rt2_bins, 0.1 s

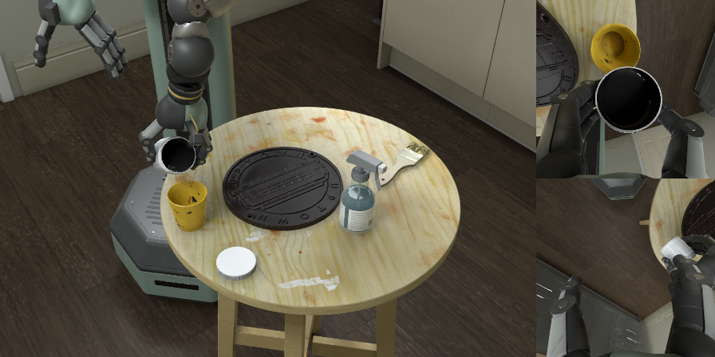R 560 14 1064, 0 0 -100, 0 100 0, 126, tips 0 -75 145, 23 74 147, 0 74 147, -23 74 147. L 583 178 891, -3 -25 -97, 47 -86 20, 62, tips 0 42 145, 23 -31 147, 0 -37 146, -23 -36 147. Camera 1511 542 1655, -75 -15 -65, -18 98 -2

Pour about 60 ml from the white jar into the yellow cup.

0 128 128 128 128 128 128 0 128 128 128 128 128 128 128 128 128 128 128 128 129 129 128 122 135 128 160 128 128 128 128 128 128 128 128 128 128 128 128
